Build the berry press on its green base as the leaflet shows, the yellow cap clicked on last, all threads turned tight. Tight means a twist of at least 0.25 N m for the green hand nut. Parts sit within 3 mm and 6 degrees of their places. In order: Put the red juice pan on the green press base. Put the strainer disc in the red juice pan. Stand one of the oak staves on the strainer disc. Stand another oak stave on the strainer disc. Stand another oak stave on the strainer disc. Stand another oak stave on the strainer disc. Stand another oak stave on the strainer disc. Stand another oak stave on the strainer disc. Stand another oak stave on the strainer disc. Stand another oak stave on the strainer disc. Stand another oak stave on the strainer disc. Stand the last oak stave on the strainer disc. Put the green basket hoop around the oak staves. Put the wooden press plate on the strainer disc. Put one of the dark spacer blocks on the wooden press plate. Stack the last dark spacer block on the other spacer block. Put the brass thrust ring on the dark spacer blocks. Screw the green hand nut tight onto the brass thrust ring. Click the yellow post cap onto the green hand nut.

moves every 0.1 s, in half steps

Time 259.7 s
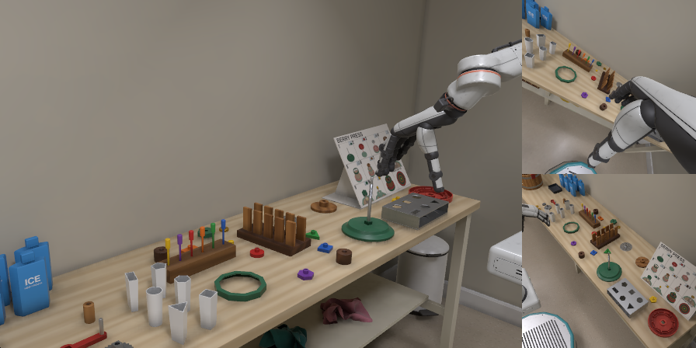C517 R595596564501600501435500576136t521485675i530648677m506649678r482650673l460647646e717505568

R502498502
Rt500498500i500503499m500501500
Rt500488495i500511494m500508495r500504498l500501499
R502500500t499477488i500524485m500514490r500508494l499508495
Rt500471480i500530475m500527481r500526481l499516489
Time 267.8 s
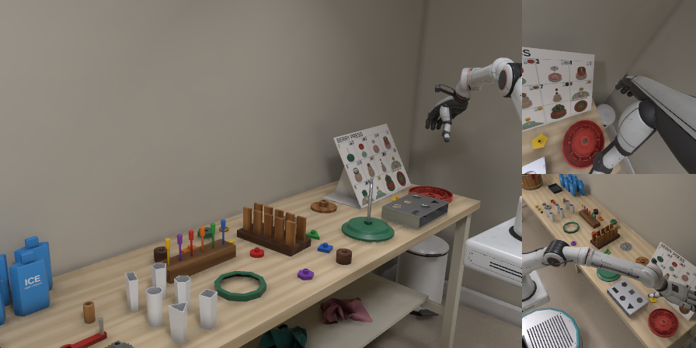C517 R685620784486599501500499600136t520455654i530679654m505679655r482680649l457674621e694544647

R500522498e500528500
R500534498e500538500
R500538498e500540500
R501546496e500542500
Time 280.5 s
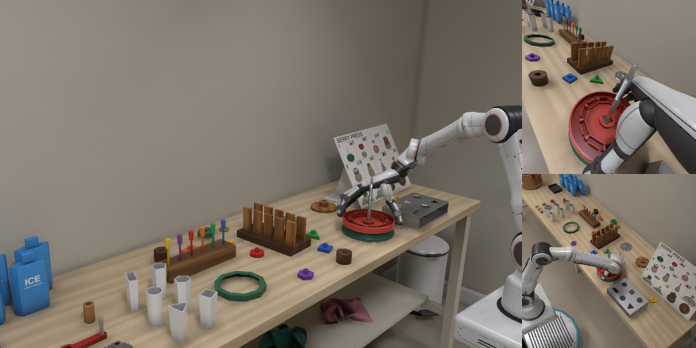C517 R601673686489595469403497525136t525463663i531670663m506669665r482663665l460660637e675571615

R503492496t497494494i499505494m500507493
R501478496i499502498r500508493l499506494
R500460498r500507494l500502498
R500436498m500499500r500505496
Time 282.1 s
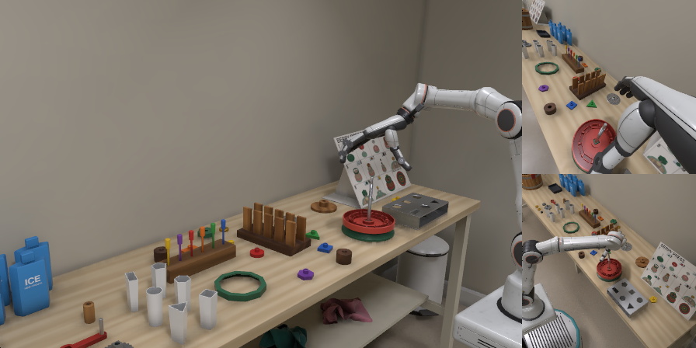C517 R601625686489595470403497525136t522457657i530675658m506675659r482676654l458672626e678566605

hold
R502498498t500503503i498497504m499490504r500498501
Rt500510509i495489510m499452506r499472509l500490509
Rt501519514i494483514m501406480r500411496l504444525
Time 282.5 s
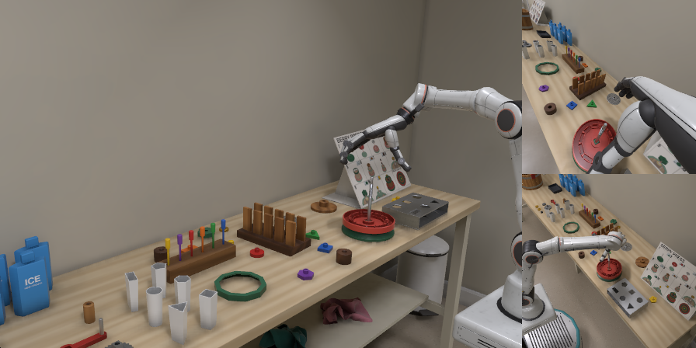C517 R601626686489595469403497525136t521460661i528671662m505657664r482668657l459669628e678566605

Rt502521513i494478513m503408455r502394461l509397502
Rt500517509i496483509m503444449r504423437l511401453
Rr503470451l508448438
Rl502488462
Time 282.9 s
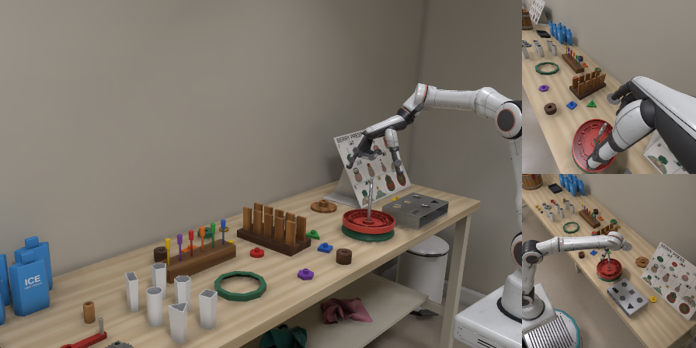C517 R601626686489595469403497525102t522483675i521649676m509564613r485559604l470555599e678566605

Rm500498493r501499495l501500490
Rr500500497l501500497
Rm500499496r500500497l501500497
Rr500500497l500500497
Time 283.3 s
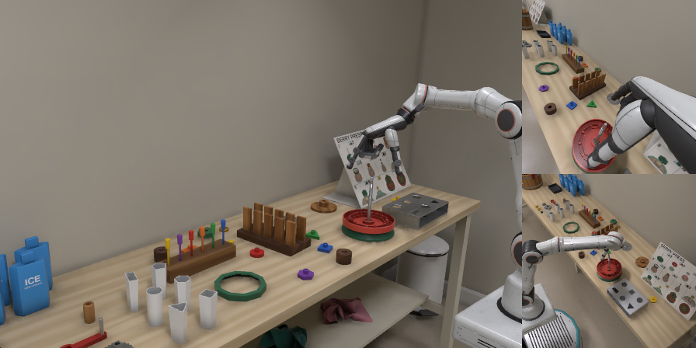C517 R601626686489595469403497525100t522484675i521648676m509562606r486557597l470555587e678566605

Rr500500497l500500498
Rl500501498 B501504500
B504512500
B508523500
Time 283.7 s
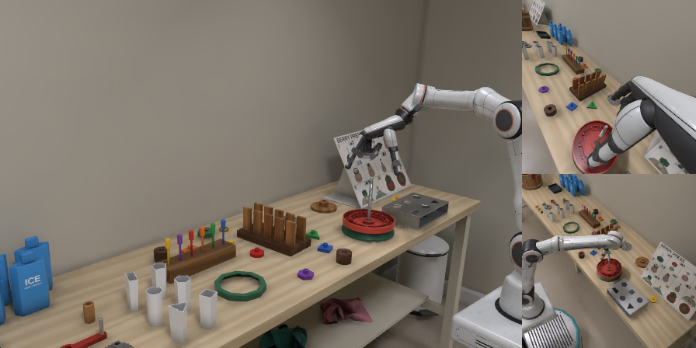C517 R600625685489595469403497525100t522484675i521648676m509562606r486557594l470556585e676566604

B512534500
B515544500
B518551500
B520557500
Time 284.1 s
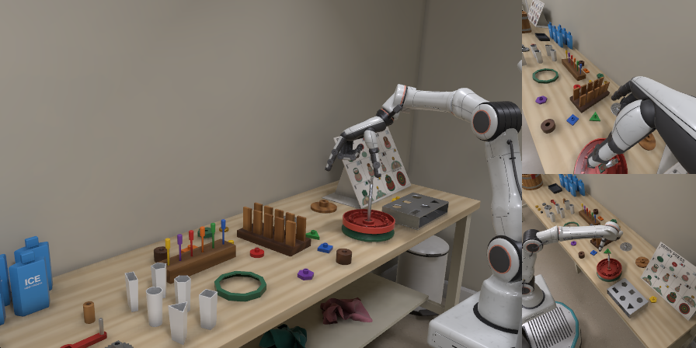C517 R579626677489595469403497525100t522484675i521648676m509562606r486557594l470556585e659566597

B521561500
B522563500
B522562500
B520558500
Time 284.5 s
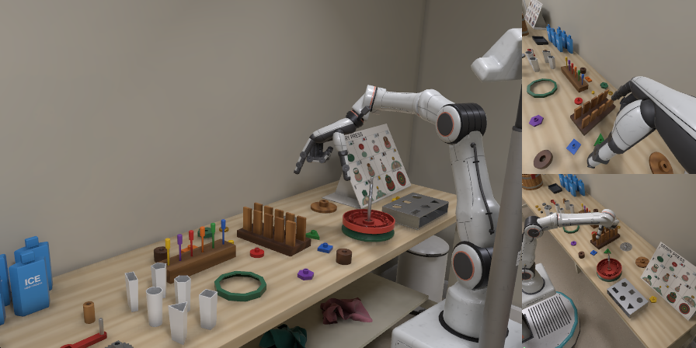C517 R551626667489595469403497525100t522484675i521648676m509562606r486557594l470556585e632566587

B518553500
B516546500
B514539499
B510530500
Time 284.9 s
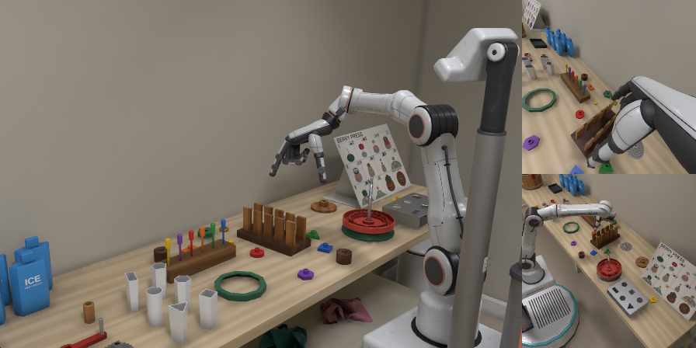C517 R533626659489595470403497525100t522484675i521648676m509562606r486557594l470556585e612566579

B506519500
hold
hold
hold
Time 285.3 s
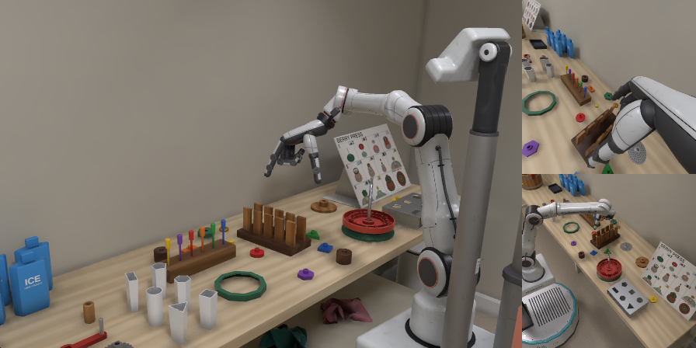C517 R530625658489595469403497525100t522484675i521648676m509562606r486557594l470556585e607566577

hold
hold
hold
hold
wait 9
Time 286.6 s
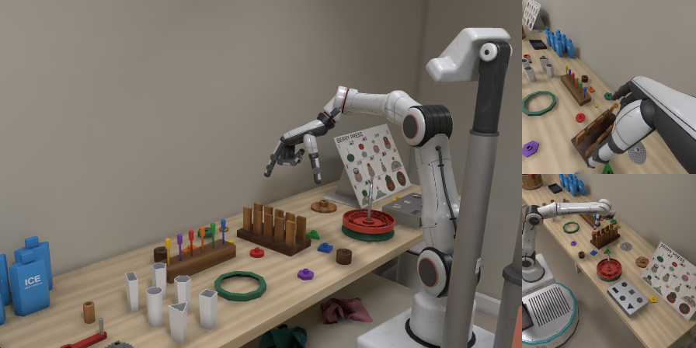C517 R530626658489595469403497525100t522484675i521648676m509562606r486557594l470556585e607566577

R502510511500508500500t500507502i500493502
R504526523500518500500t500512501i500486502
R505542538500526500500t500516501i500483501
R506552548500534500500t500512500i500487500
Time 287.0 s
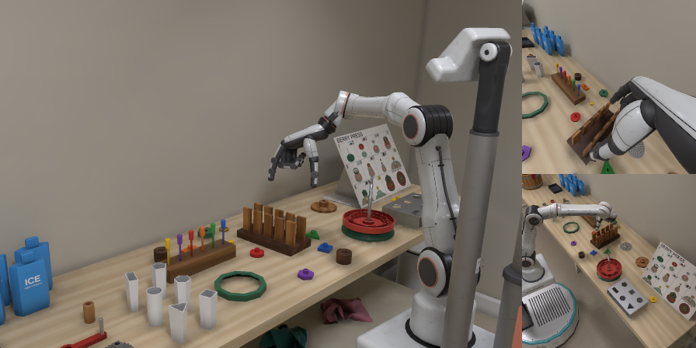C517 R530631663486594470407498536080t522496677i521634678m509562606r486557594l470556585e608566578

R505560554500538500500t499511500i500489500
R504562556500540502500t500513500i500487500
R506560556500540500500t500512500i500487500
R506560556502540500500t500511500i500488495
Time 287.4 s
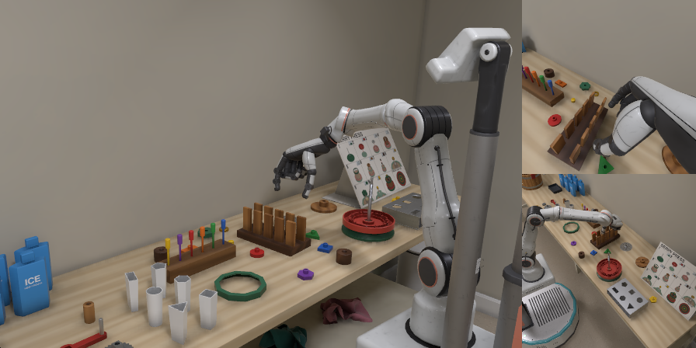C517 R531642674479594473418499558060t522510677i521620678m509562606r486557594l470556585e608567580

R505560554502540500500t500509498i500488486
R505562554502542500500t500509493i502487480
R504562556502542500500t500510485i501493487
R505560554502540498500t500508486i501497493
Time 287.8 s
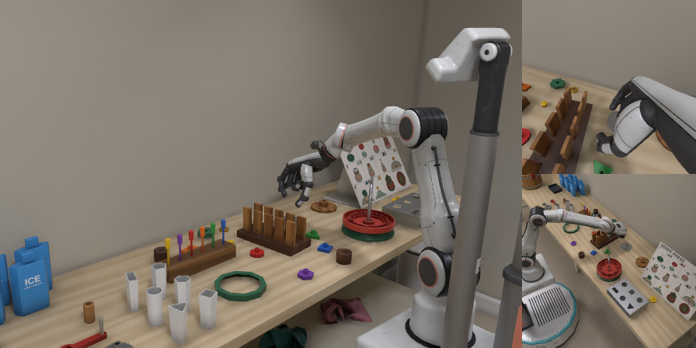C517 R531658687471594480441500581035t522525669i523601659m509562606r486557594l470556585e606568583

R505560554502540498500t500504491i500499498
R503560553502540498500t501505492i500501500
R503560551502540500500t501506497i501496498m500500498r500500498l500500499
R501554549502538500500t500500498i500499500m500500499r500500499l500499500
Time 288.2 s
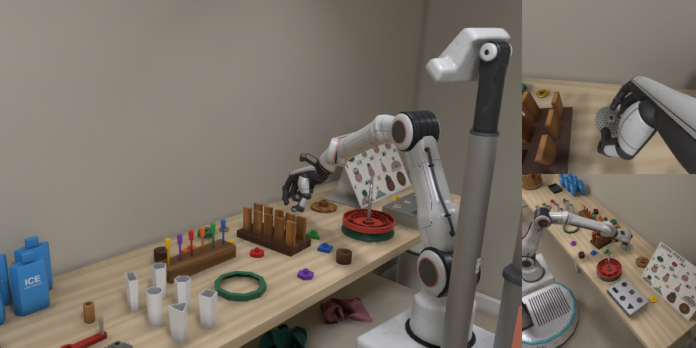C517 R531671700467594488467501594027t523533657i523600657m509562605r486557594l470556584e603572588

R501542537502528498500t500501500i500498499
R499528526502520498500t501506496i501494498m500500497r500500497l501500498
R500512512t501501497i500501500m500500501r500500501l501500500
hold
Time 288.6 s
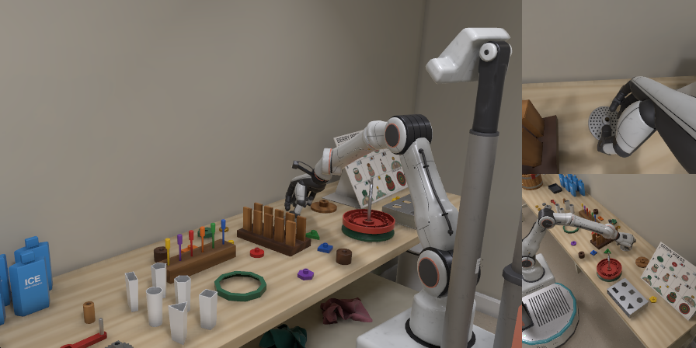C517 R531678706466594493482501598021t523536654i524595655m509562603r486557592l470555583e600575592

Rt500497500
hold
hold
hold
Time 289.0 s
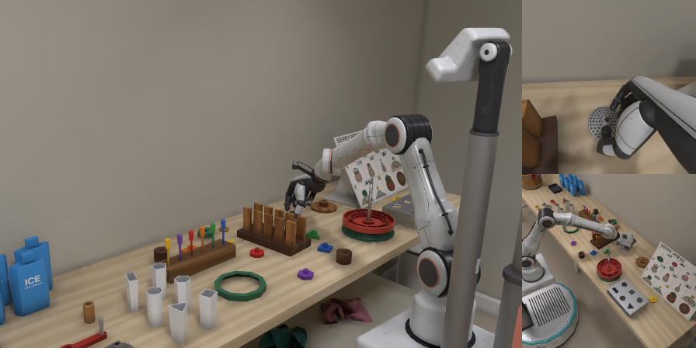C517 R531678706466594494482500598026t523534654i524599656m509562605r486557594l470555585e600575592

R497516506500502500500
R494534511
R496540509
R499528504
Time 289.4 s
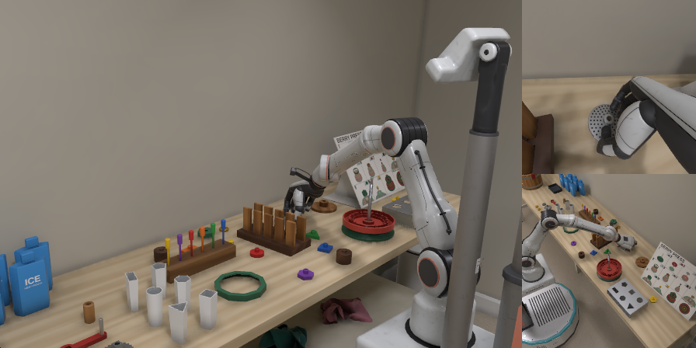C517 R530685708466594493482501598026t523534654i524599656m509562605r486557594l470555585e599577595

R502512500
hold
hold
Rt501505501i500498501
Rt501511501i501492501
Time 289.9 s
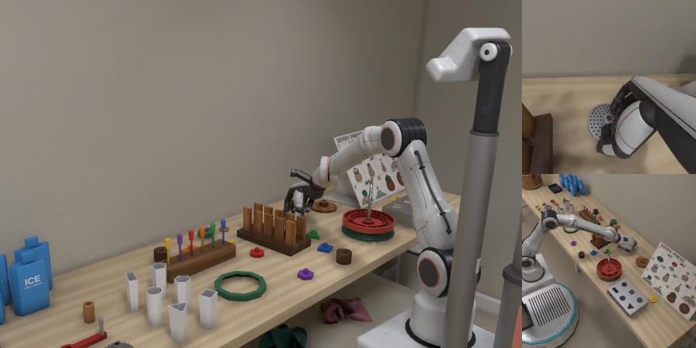C517 R531685708466594494483500598023t524536655i524598656m509562605r486557594l470555585e598578596

Rt500514500i501488500
R501504496i501488500
Rt499497499i500499499
Rt500501497i501495496m500500496r500500496l500501497
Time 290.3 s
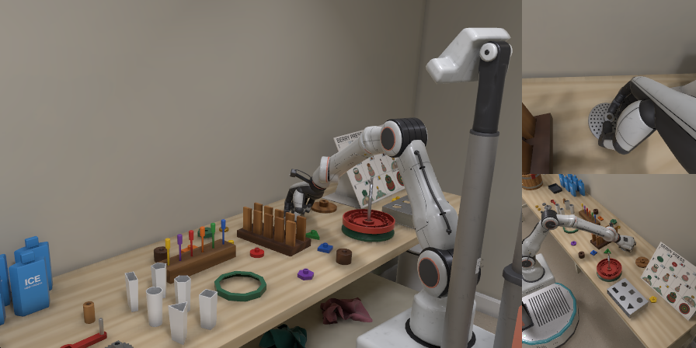C517 R531685708466594494483500598009t524545654i525589657m509562605r486557594l470555585e598578596

Rt501509494i502489493m500499495l501500496
Rt501512495i502487493m500500495r500500496l501501496
Rt502515495i503484494m500500495r500500496l501501496
Rt501511497i502488496m500500496r500500496
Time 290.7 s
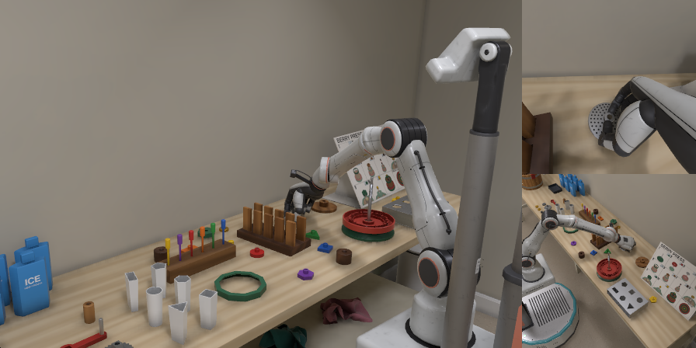C517 R531686708466594494483500598008t525545653i525586655m509562598r486557588l470556579e598578596

Rt500507499i501492498m500500496r500501496l500501497
Rm500500496r500501496l500501497
Rt500509497i501491496m500500496r500501496l500501497
R500496498t501512496i502488495m500500496r500501496l500501497
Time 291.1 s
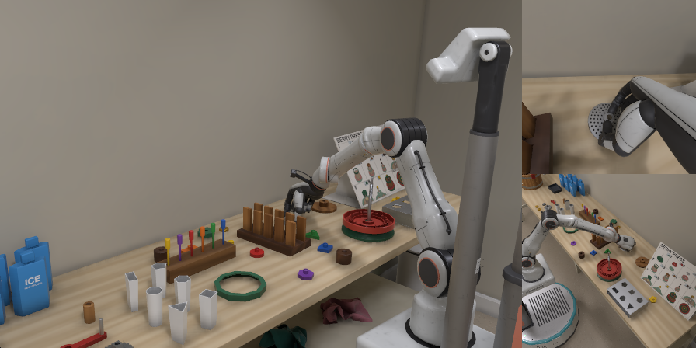C517 R531685708466594494483500598008t525545653i525586655m509561593r486558583l470558575e598578596

R500478498t501514495i503486494m500501496l500501497
R500452498t501513495i503487494r499501497
R507420497t500510496i502489495m500502498r499502498l500501498
R516398493t500508497i501491496m500502498
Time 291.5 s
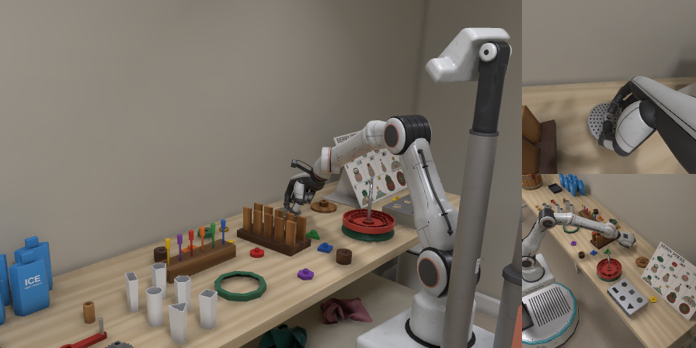C517 R531674708466594494483500599008t525545653i526586656m509563589r486560580l469559572e600575592

R533394488t500510496i501489494m500501499r500502499
R548402484t501512495i502488493
R563410479t501513495i502486493
R576420473t501515494i503484492
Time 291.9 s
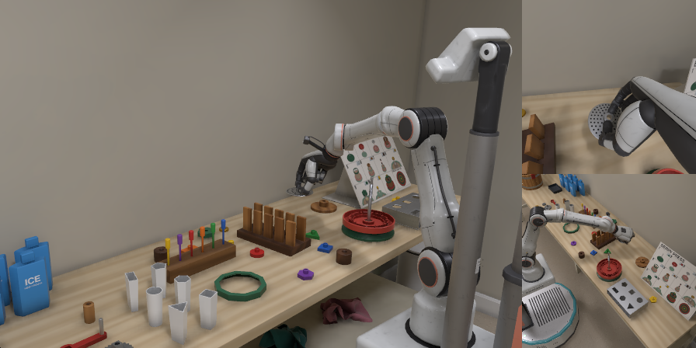C517 R542654704466594495483499599008t525545653i525586656m509564588r486561579l469559572e606568582

R589436467
R595448466t502518493i504482491
R600452465
R598452465
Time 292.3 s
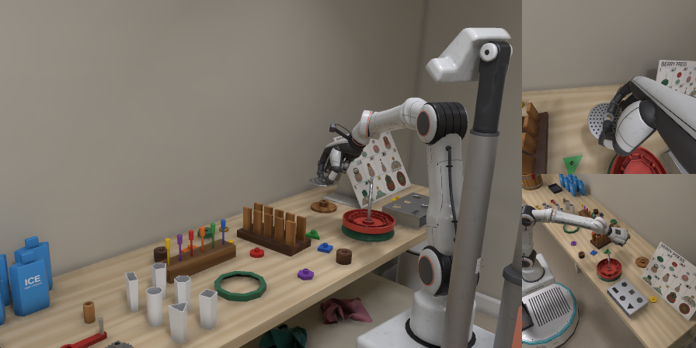C517 R562642697466594495483499599008t525546654i527586656m509564588r486561579l469559572e614563571

R600454465
R597456467
R599454467
R600454465
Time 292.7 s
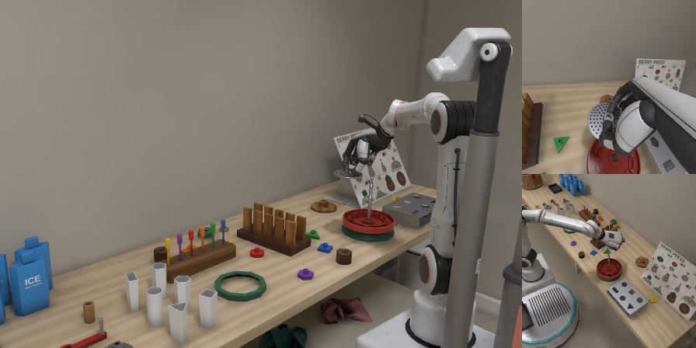C517 R584632691466594495483499599008t525546654i527586656m509564588r486561579l469559572e619560560

R595458466500498498500
R587468469
R558496480
R528524491
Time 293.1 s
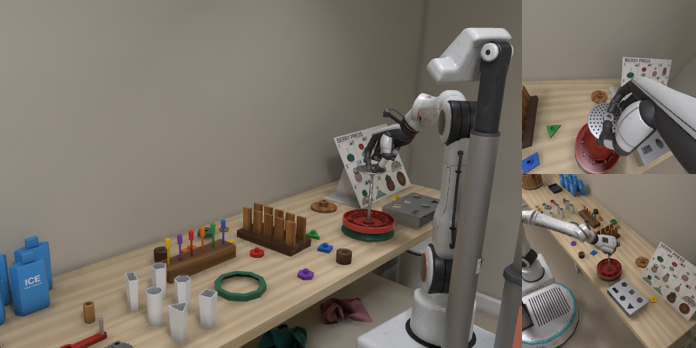C517 R599629685466594495483499598008t525546654i527586656m509564588r486561579l469559572e621559554

R509526497
R502508498
R500498498
hold
hold
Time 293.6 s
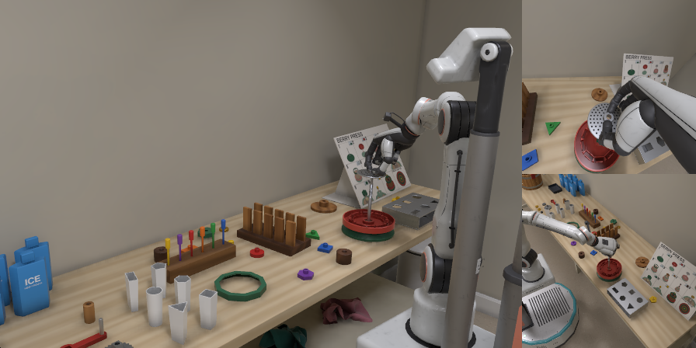C517 R600631685466594495482499598008t525546654i527586656m509564589r486561579l469559572e621559555

hold
hold
hold
R498498500
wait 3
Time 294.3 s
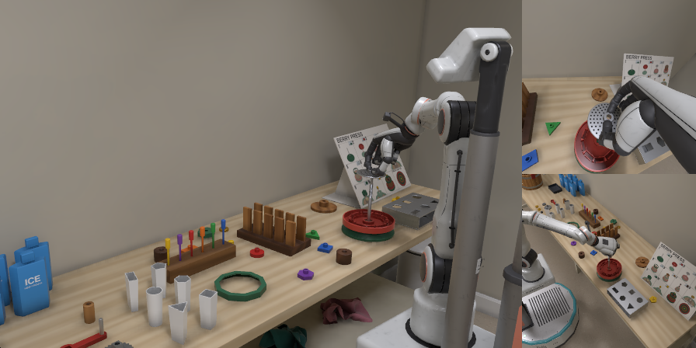C517 R599631685466594494482500598008t525546654i527586656m509564589r486561579l469559572e621559555

R506512501
R508524503500500498500
R506536501
R502544500
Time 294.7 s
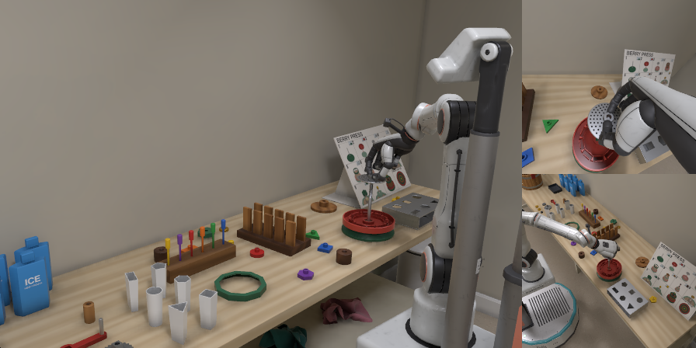C517 R600636686467594494482500598008t525546654i527586656m509564589r486561579l469559572e621559556

R502562500
R500582498
R500592498t503517493
R500596500
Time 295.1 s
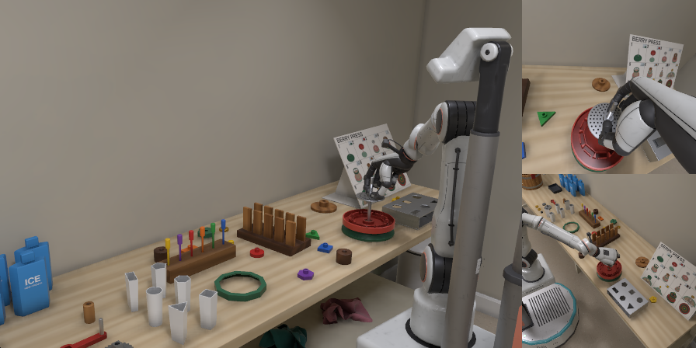C517 R600655686467594494482500598008t526546654i527586656m509564589r486561579l469559572e621560560

R500594500
R500586498
R500564498
R500544500
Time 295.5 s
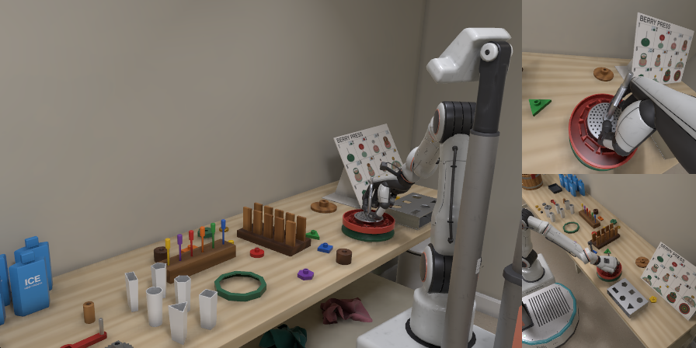C517 R600672686467594494482500598008t526546654i527586656m509564589r486561579l469559572e622562568

R500520498
hold
R500500498
hold
Rt501513495i500486493
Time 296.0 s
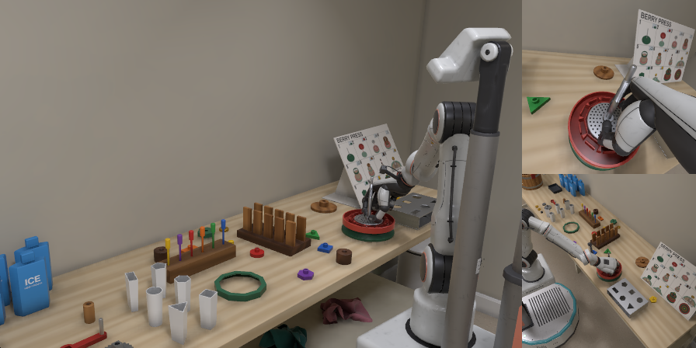C517 R601674686467594494482500598008t526546654i527586656m509564589r486561579l469559572e622562569

Rt500505498i500495498
R500498500t500499500i501500500
Rt500499500i501501500
R498496500t500498500i501502500
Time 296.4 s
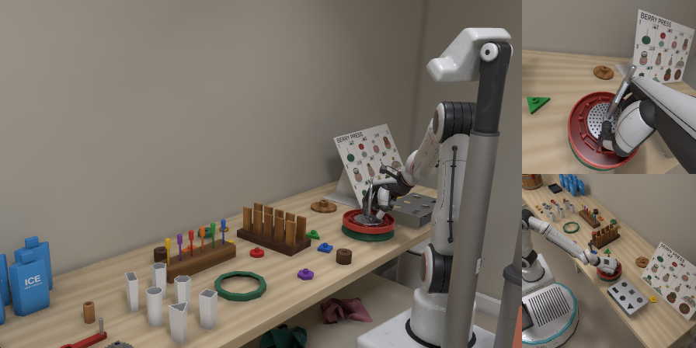C517 R601674686467594495482500598010t526544654i527587657m509564589r486561579l469559572e622562569

Rt500498500i500502500
R500496498t500495500i500506500m500499503r500499502l500499502
R500496498t498495500i498506500m500499508l501496504
R500494498t498497500m500499508r500497509l500499506
